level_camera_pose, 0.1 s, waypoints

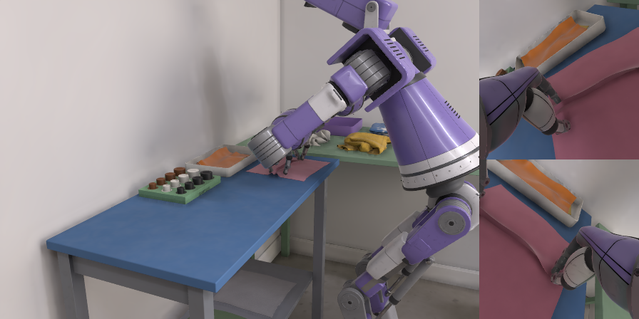R 216 469 1667, 0 100 0, -90 0 44, 0, tips 15 35 124, 19 44 123, 6 45 62, -10 43 56. L 125 468 1500, 0 100 1, 90 0 -44, 21, tips 15 -23 125, 15 -74 126, 6 -44 74, -10 -40 66. Base. Camera 484, -1 27 96, 100 2 0
R554617667500600500410500544000t500500500i500500500m500500500r500500500 L531617625500600501590500456021t500500500i500500500m500500500r500500500 B500500500

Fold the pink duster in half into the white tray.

R554618667500600500410499544000t502509497i500493497r500499500 L531618625500600500590500455003t500493499i500502499m500500499r500500499
